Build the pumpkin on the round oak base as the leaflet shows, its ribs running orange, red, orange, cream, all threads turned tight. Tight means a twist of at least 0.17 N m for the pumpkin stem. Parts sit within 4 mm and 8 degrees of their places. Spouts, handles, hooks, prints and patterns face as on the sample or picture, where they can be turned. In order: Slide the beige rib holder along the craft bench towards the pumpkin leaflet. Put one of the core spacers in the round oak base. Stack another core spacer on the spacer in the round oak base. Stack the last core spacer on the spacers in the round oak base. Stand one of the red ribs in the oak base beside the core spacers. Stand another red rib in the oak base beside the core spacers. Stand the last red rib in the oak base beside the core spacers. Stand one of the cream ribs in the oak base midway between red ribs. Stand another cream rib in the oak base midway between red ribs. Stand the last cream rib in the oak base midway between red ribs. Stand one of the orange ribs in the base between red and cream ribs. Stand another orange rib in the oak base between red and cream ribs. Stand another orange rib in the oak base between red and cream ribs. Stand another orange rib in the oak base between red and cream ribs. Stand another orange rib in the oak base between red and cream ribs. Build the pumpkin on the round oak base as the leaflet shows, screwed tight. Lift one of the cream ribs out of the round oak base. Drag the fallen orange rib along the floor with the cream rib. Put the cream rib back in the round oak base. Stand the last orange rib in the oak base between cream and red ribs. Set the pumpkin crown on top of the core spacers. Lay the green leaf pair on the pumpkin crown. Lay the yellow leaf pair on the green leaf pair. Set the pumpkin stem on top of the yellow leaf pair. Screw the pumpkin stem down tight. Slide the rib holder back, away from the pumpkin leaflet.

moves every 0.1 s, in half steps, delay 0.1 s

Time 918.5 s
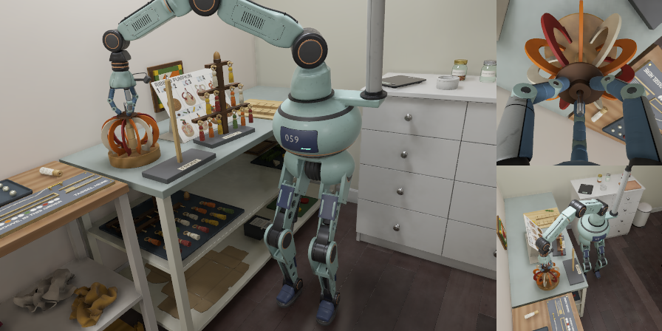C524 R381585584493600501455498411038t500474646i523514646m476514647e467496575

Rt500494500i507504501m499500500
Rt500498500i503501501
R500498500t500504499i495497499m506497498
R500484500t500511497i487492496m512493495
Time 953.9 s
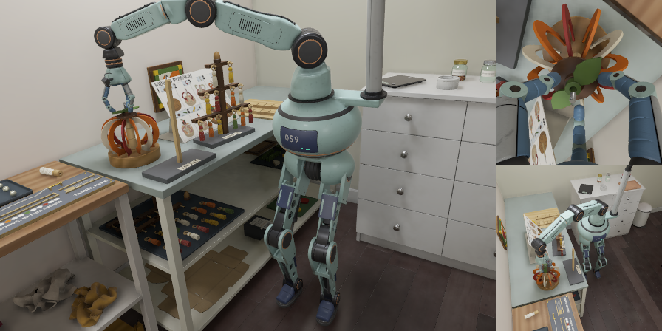C524 R379582585500600500420500560059t500463647i532519647m467519647e463504577

R500472500
R500466500
R500468500
R500480500
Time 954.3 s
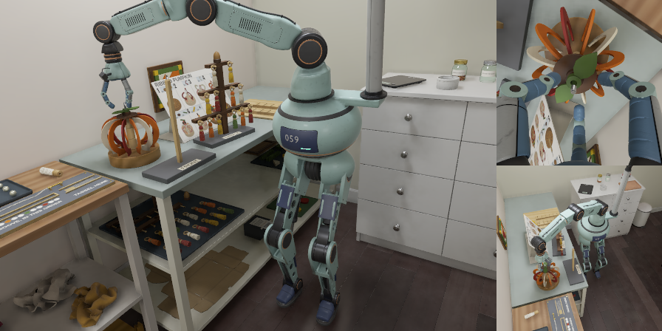C524 R379576585500600500422500563059t500463647i532519647m467519647e464503577

hold
hold
hold
R500484502
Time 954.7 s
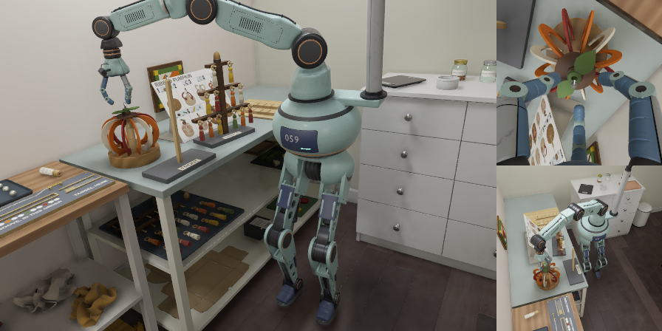C524 R379574585500600500422500563059t500463647i532519647m467519647e464502577

R505466507
R519452523
R532448541
R549456562500496500500
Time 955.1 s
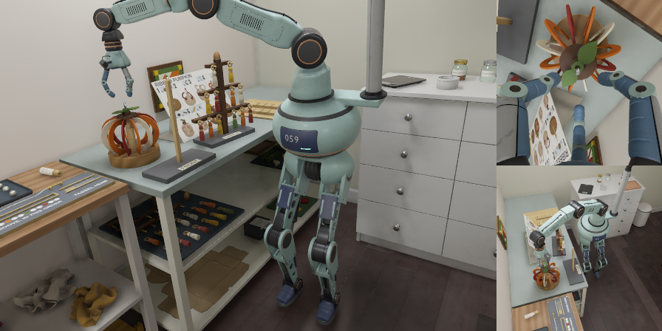C524 R382565589500600500422500563059t500463647i532519647m467519647e468495579

R562468578500494500500
R569482583500494500500
R569494583500494500500
R569504583502494498500
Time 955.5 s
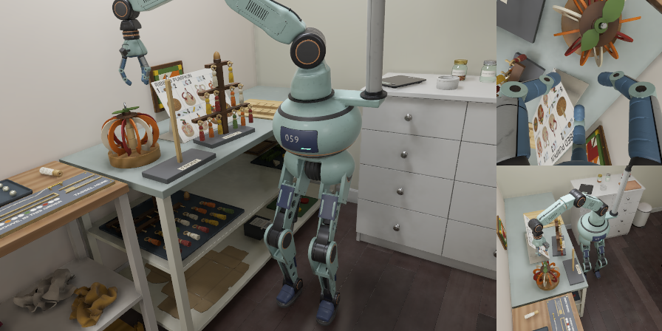C524 R395561604499600499420500560059t500463647i532519647m467519647e476483584

R571508582502494498500
R569512583500492500500
R569514583500492500500
R569514583502492498500
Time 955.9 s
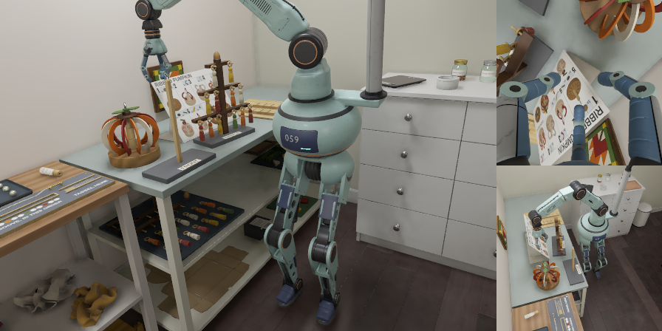C524 R412563625499600499416500555059t500463647i532519647m467519647e487473592

R568516581502492498500
R569518583500492500500
R571520582500494500500
R569518583502494500500
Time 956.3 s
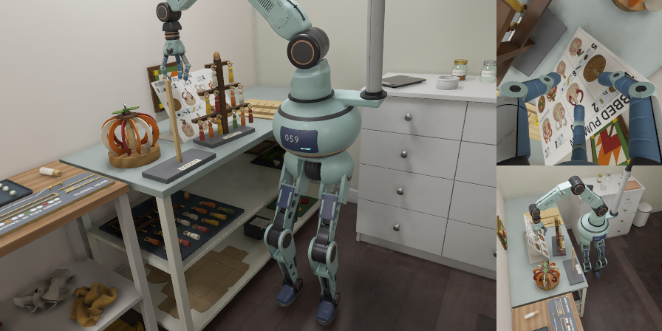C524 R427567643499600499414500550059t500463647i532519647m467519647e493470599

R568518581502492500500
R568520581500492500500
R568520581500492500500
R569520583502492500500
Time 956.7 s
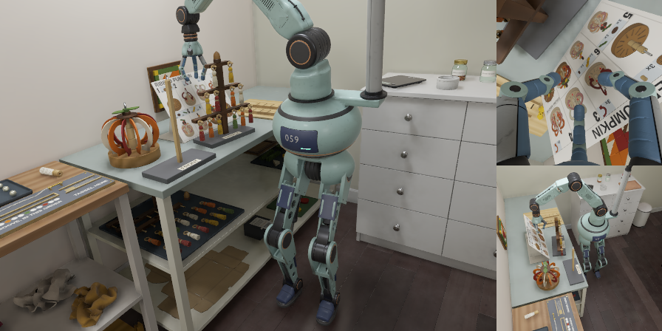C524 R442571660499600499411499545059t500463647i532519647m467519647e498469608

R568520581502494498500
R568522581500494498500
R569522583500492500500
R567522583502492500500
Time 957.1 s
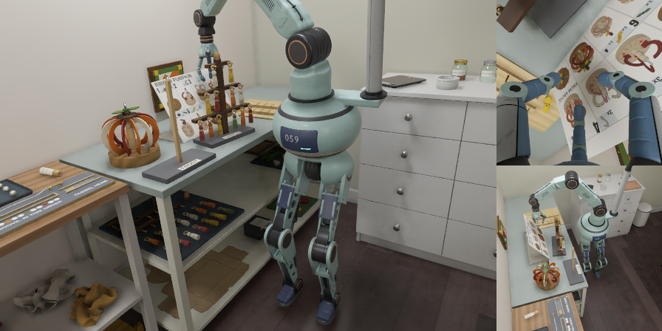C524 R457576678499600499408500540059t500463647i532519647m467519647e503471618

R565522583502494500500
R565526583502494500500
R563530584502494500500
R561532586502494500500
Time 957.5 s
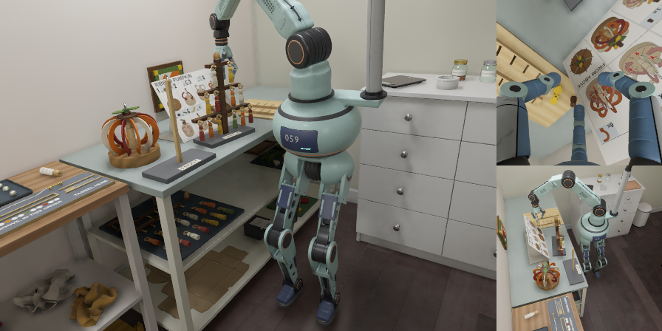C524 R469580694499600500407499536059t500463647i532519647m467519647e506475627

R557534587500494500500
R551540586500494500500
R545548585502494500500
R534556583502494500500
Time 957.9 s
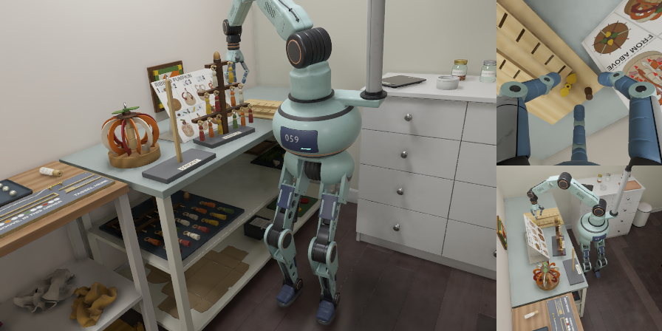C524 R481589713499600499405500532059t500463647i532519647m467519647e511485641

R522566581502496500500
R508576576502498500500
R496582566502498500500
R489578547
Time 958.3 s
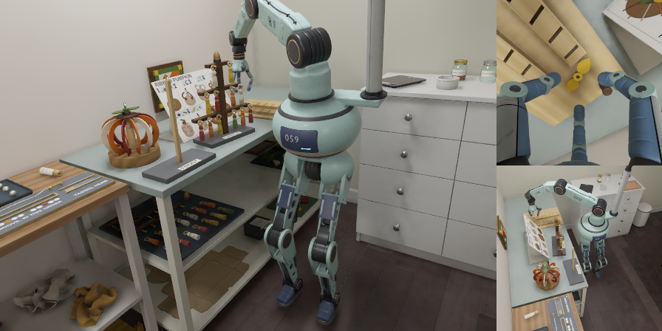C524 R486603730500600499404500529059t500463647i532519647m467519647e513504654

R488570531
R491554516
R495538505
R496520501
